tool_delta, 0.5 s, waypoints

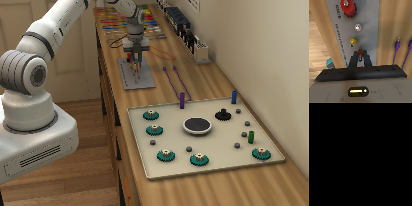R -86 797 1741, 0 100 1, 99 0 16, 17. Base. Camera 837, 0 49 87, 100 1 0

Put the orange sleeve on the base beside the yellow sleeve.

R500500505500500500515 B500500500
